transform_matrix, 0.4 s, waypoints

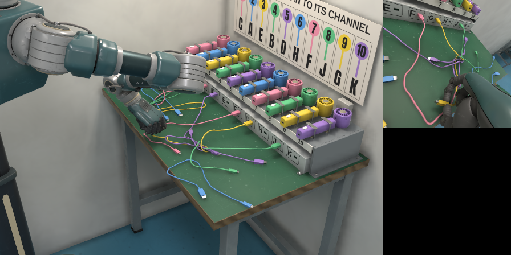R 411 -116 23, 8 9 -99, 31 -95 -7, 0, tips 16 37 106, 23 54 108, 6 45 62, -10 42 56, -22 42 51. Base. Camera -484 -1045 892, 64 54 -55, 65 -76 0
matrix: 0.949 0.305 0.080 0.411 0.298 -0.950 0.095 -0.116 0.105 -0.066 -0.992 0.023; gripper: 0.000; thumb: 0.016 0.037 0.106; index: 0.023 0.054 0.108; middle: 0.006 0.045 0.062; ring: -0.010 0.042 0.056; little: -0.022 0.042 0.051
base: 0.000 0.000 0.000

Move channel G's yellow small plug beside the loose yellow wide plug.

matrix: 0.933 0.352 0.074 0.411 0.345 -0.933 0.100 -0.103 0.105 -0.068 -0.992 0.017; thumb: 0.018 0.047 0.100; index: 0.021 0.044 0.101; ring: -0.010 0.042 0.057
